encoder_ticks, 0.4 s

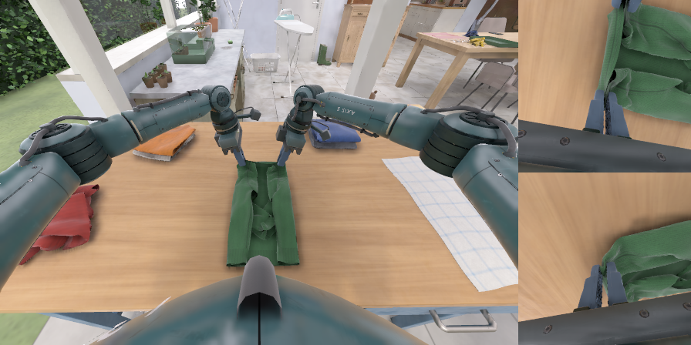R joints 86 19 -93 62 -79 76 -49, 575 -71 871, -3 26 -97, -100 -1 3, 9. L joints 82 17 -84 62 94 -80 -47, 573 55 872, -3 -26 -97, -100 0 3, 5. Torso joints 345. Base. Head 0 45. Camera 111 0 1276, 71 0 -70, 0 -100 0
3028,2267,995,2752,1149,2916,1485,9,2980,2246,1090,2748,3117,1136,1515,5,345,0,0,2048,2049,2556

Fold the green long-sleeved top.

3074,2333,1002,2904,1141,2923,1572,9,3027,2309,1081,2905,3122,1129,1614,4,344,0,0,2048,2049,2557
